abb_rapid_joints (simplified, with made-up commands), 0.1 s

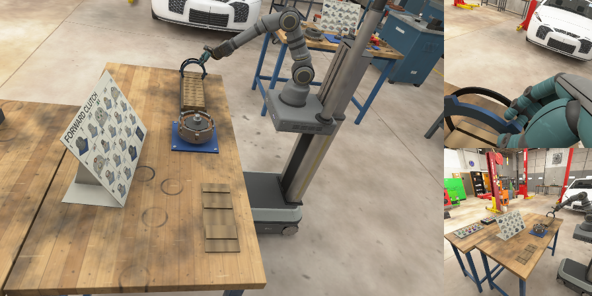R joints 12 25 -1 108 -80 37 154, 539 -214 999, 50 -12 -86, -6 -99 10, 15, tips 13 26 104, 20 53 105, 5 53 105. Torso joints 588. Base. Camera 687 1273 1660, -19 -75 -63, -98 10 17
MoveAbsJ [12.1,25.1,-0.7,108.3,-79.6,37.2,153.7], v10, fine, tool0;
g_MoveTo 14.9;
Set_thumb [12.5,25.6,104.3];
Set_index [20.4,53.1,105.4];
Set_middle [5.1,53.1,105.1];
Set_torso [588.1];
Set_base [0.0,0.0,0.0];

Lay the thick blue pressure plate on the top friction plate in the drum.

MoveAbsJ [12.0,26.0,-0.9,107.8,-80.3,37.0,154.6], v50, fine, tool0;
g_MoveTo 14.6;
Set_thumb [12.7,25.1,104.3];
Set_index [20.3,53.5,104.7];
Set_middle [5.1,53.3,105.0];
